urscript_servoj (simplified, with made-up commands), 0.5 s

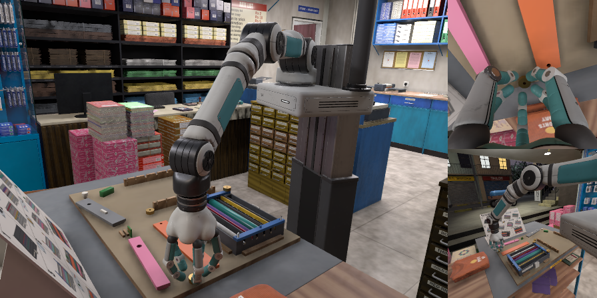R joints -44 79 50 0 51 -81, 556 490 43, 0 1 -100, -58 81 0, 34, tips 0 -25 146, 23 -8 146, 15 20 146, -14 20 146, -24 -7 146. Torso joints 886. Base. Camera 689 1080 485, -30 -91 -27, -95 31 2
servoj([-0.7766, 1.3830, 0.8685, 0.0066, 0.8820, -1.4210])
rq_move(201)
set_thumb([0.000, -0.025, 0.146])
set_index([0.023, -0.008, 0.146])
set_middle([0.015, 0.020, 0.146])
set_ring([-0.014, 0.020, 0.146])
set_little([-0.024, -0.007, 0.146])
set_torso([0.886])
set_base([0.000, 0.000, 0.0000])

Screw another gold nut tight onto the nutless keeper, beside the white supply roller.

servoj([-0.7858, 1.4089, 0.8364, 0.0002, 0.9009, -1.4163])
set_ring([-0.014, 0.021, 0.146])
